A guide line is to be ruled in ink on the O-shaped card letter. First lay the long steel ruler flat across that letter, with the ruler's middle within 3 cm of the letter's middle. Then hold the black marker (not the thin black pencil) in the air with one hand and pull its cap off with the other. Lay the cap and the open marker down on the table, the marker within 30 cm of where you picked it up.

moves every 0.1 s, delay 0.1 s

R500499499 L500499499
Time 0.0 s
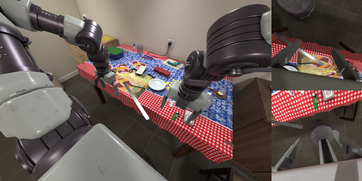C547 R544590298500600500581500441104e582491256 L462603343500600500419500559104e414501318

hold
L499500498
L497501498500500498500
L495502499500500497500
R500500498 L494503499500500496500
L493505498499500495500
L494507497499501494500
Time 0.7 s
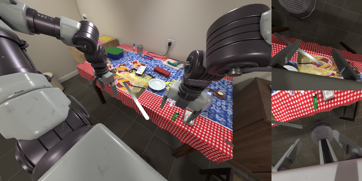C547 R544590298500600500581500441104e582491256 L460604343504600500419503559104e410504317

L494510496499502493500
L496513494499503492500
L500516492498504490500e476536496
L505519491497506489500e477541498
L511521490497508488500e480546501
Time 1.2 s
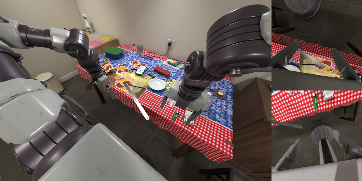C547 R544590298500600500581500441104e583491256 L458610341517599497423515562104e398516314

L518523488498511488500e486549505
L526524485498514487500e491553509
L533524483498516487500e497555513
L539521482499519487500e504555518
L545519481500522487500
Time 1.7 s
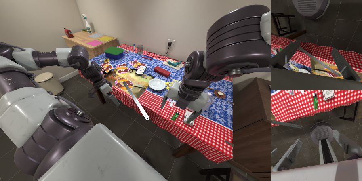C547 R544590298500600500581500441104e583491256 L468622335535593487442533574104e391540316

L549515480502525488500
L551513479503527489500e530542530
L552509478505529489500e537534532
L550504479506530490500e542523533
L547502479508531492500e548516534
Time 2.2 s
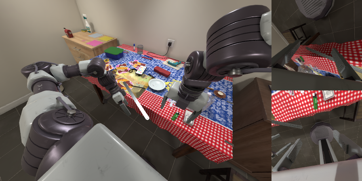C547 R544590298500600500581500441104e583491256 L491629326544585472485538591104e402562329

L542500481510532494500e551507533
L537499483511532495500e553497531
L530498486512531497500e552490527
L525497491513530499500e550483523
L519496495514528500500e548480519
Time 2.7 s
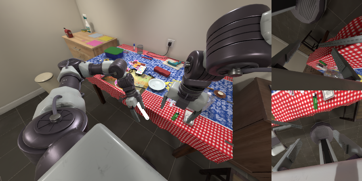C547 R544590298500600500581500441104e582491256 L511630318535586463539522589104e426564344

L515496498514526501500e545475515
L511496501514524502500e542472511
L508495505513522503500e539471507
L505494507513520503500e533473505
L503495508512517504500e530476503
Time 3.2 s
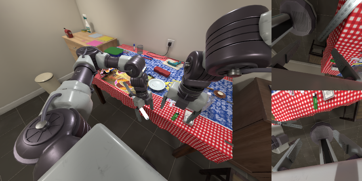C547 R543591298500600500581500441104e582491256 L518629318519594472574505567104e448552351

L502495508510514503500e525477500
L501495508508510503500e518480500
L500496506506507502500e513487499
L500496504505505502500e512492499
Le506495500
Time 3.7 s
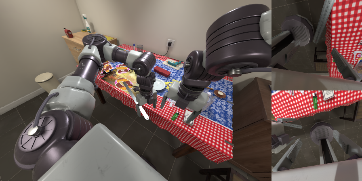C547 R543590298500600500581500441104e582491256 L519627322509598483586500551104e458541351

hold
hold
hold
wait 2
L501499497
hold
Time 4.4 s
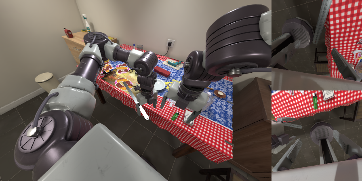C547 R543590298500600500581500441104e582491256 L519626323508599486588500548104e459540351

hold
L500499499
hold
L500499499500501500460
L500499499500501500460
L500499499500500500460
L500499499500500500460
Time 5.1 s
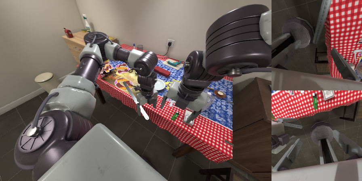C547 R543590298500600500581500441104e582491256 L519626322507599486588500547097e460540351

L500499498500500500460
L500499498500500500465
hold
hold
hold
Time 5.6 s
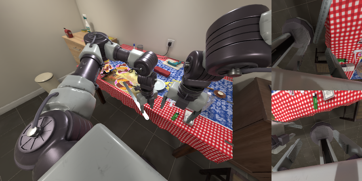C547 R543590298500600500581500441104e582491256 L519626322508599486588500547052e460540351

hold
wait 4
L500500499
L500507498e503501500
L500516498e505502500
L499529497e507512501
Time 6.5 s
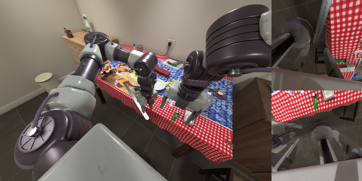C547 R543590298500600500581500441104e582491256 L519627322508599486588500547044e460540351

L499539497e507523502
R500499499 L499540497500501500500
L499534498
L500523499
L500515499
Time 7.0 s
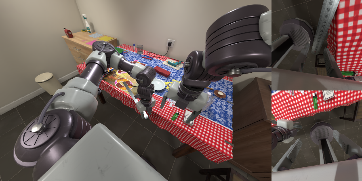C547 R543590298500600500581500441104e582491256 L518645321507599485589501546044e463549352

L500507499
hold
hold
L500499499501500500460
L500499499501500500460
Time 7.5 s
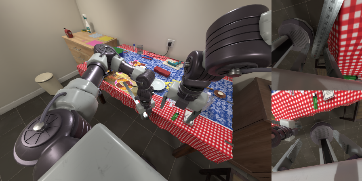C547 R543590298500600500581500441104e582491256 L518648321507599486589500546044e463552352

L500499498500500500460
L500499499500500500464
hold
hold
hold
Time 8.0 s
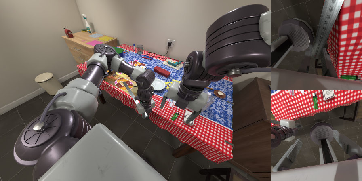C547 R543590298500600500581500441104e582491256 L518648321507599486589500546025e463552352

hold
L500488499
L497477501
L485472513500504500500
L470476526500508500500
L458485537500510500500
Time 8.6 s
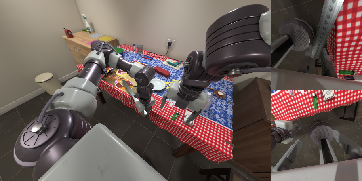C547 R543590298500600500581500441104e582491256 L516641323507599486589500545025e459548352

L455493540500511500500e453492493
L454498541500512501500
L455498541501512501500
L455500540501511501500
L457504539501511500500
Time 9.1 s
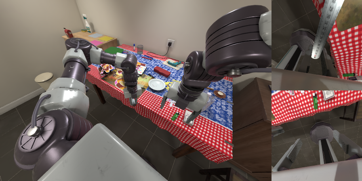C547 R543590298500600500581500441104e582491256 L495638343505598483596500527025e437545348

L464513532500509501500
L475522522501506501500
L487523511
L496518503
L500508500501501500500
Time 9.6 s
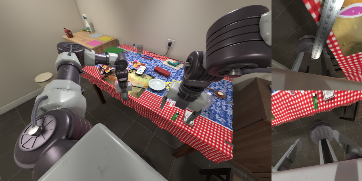C547 R544590298500600500581500441104e582491256 L480645356502598482599500514025e430548346

hold
hold
hold
L501500498500500500510
L501500498500500500509
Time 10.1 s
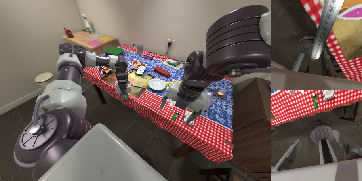C547 R543590298500600500581500441104e582491256 L480647357502599483599500513025e430550346

hold
hold
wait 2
L500497499
L500489499
L500479501501499500500e498487499
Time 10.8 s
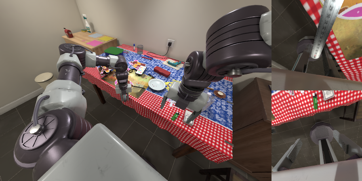C547 R543590298500600500581500441104e582491256 L480647357502599483599500513034e430550346

L503468510504497500500
L506463522508495499500
L508470534512492499500
L509481543514490500500
L510489547516489500500
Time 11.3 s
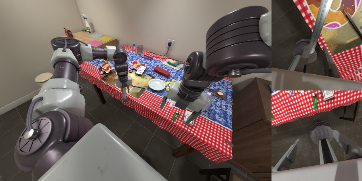C547 R543591298500600500581500441104e582491256 L482634367504600495598497521034e428543345

L510492548517489501500
L509493548517488501500
L509493547517488502500
L509493548517488502500e526497507
L509493547517488503500
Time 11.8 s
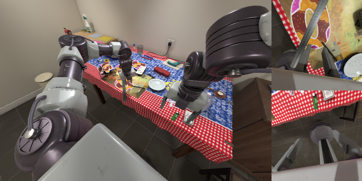C547 R543591298500600500581500441104e582491256 L487630390501597522592490538034e435542347

L508492545516488503500
L506492540515489503500
L504494530512491503500
L503496520508494502500
L502497510
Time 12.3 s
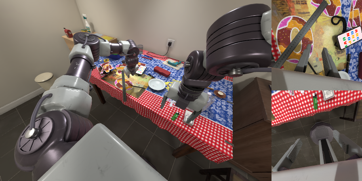C547 R543590298500600500581500441104e582491255 L490627410490590543584485551034e448540350

L500498503502499501500
L500499499
L500499498501500500500
hold
hold
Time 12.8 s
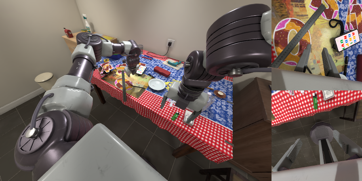C547 R543590298500600500581500441104e582491255 L490627412489589545584484552034e450541351

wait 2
Re499504498 Le503502500
R500498498e498506495 Le503504499
Re498508493 Le502507499
Re497508493 Le502509499
Re496510493 Le502510499
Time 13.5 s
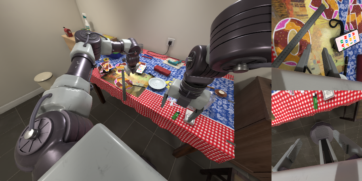C547 R543586298500600500581500441104e582489253 L490623412489589545584483552034e450538350

Re496512492 L501498499e502511499
R500499499e495513491 Le502512498
Re494513490 Le502512498
Re494514490 Le502512498
Re494514491 Le503512498
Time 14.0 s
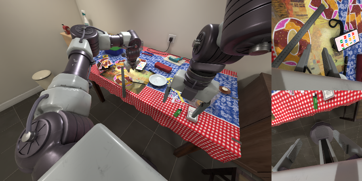C547 R543576298500600500581500441104e580484249 L490613412489589545584484552034e449533349

Re493514492 Le503513498
Re492514492 Le503512498
Re492513493 Le503512498
Re493512494 Le503511498
Re493511495 Le503509498
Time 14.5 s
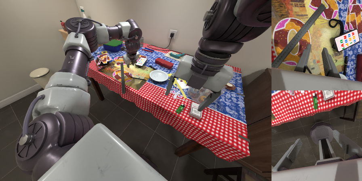C547 R543565298500600500581500441104e577480244 L490602412489589545584483552034e449528348

R500501499e494509497 L500499499e503507499
Re495507498 Le503506499
L500500498
hold
L500499499
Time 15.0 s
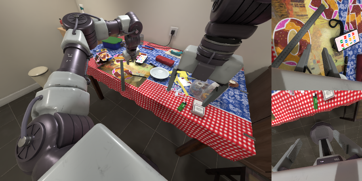C547 R543560298500600500581500441104e574477241 L490596412489589545584484552034e450525347

hold
hold
hold
hold
L505497501501501500500
L514492507504503499500
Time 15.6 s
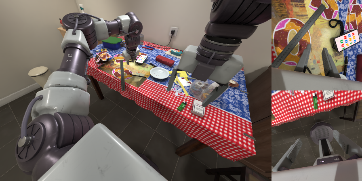C547 R543560298500600500581500441104e574477241 L490596412489589545584484552034e450525347

L529484515508507497500e512503502
L543475522512510496500e517505503
L556466528516512495500e521507503
L566457531519513494500e528508504
L572449531522512493500e530509503
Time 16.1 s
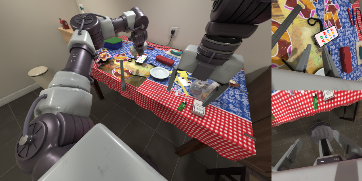C547 R543560298500600500581500441104e574477241 L509585422502580561589471536034e456526348

L573443530524510492500e532510502
R500500498 L570439527524507491500e534512501
L562440523523503492500e536517500
L550445520520498492500e539519500
L535458516515492494500e540522497
